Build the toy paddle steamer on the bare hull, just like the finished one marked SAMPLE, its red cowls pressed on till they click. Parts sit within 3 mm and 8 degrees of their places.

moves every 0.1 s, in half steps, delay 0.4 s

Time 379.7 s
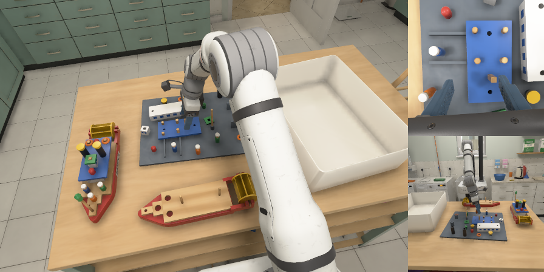C553 R473677407474596495480500598066e513565336

R450518565
R469526541
R487524519
hold
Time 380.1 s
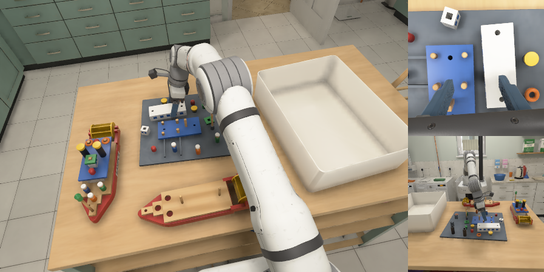C553 R459679424472596494481500598066e506585346

hold
R500498500
hold
R500506500
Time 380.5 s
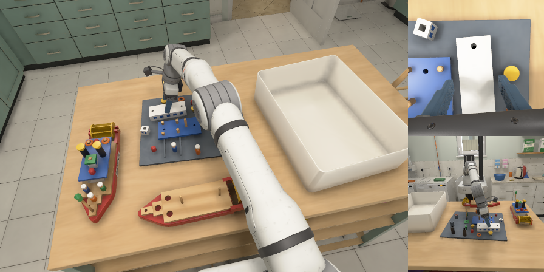C553 R454683432471595494481500598066e503604351

R500518500
R500528500
R500532500
R500528500
